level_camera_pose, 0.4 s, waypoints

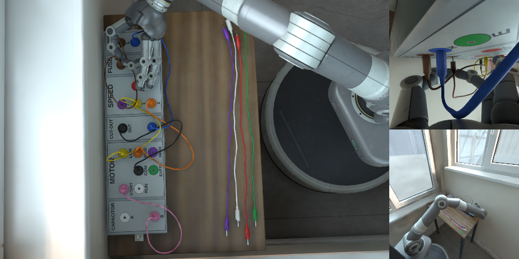R -215 1297 338, -56 43 -71, 75 -10 -66, 4, tips 0 -15 158, 30 95 177, 0 12 162, -30 94 177. Base. Camera 1373, -1 99 12, 100 1 0
R446824334444543429575490434004t500500500i500500500m500500500r500500500 B500500500

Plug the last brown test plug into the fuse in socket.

R447826334444543429575489434000t500509495m500486491
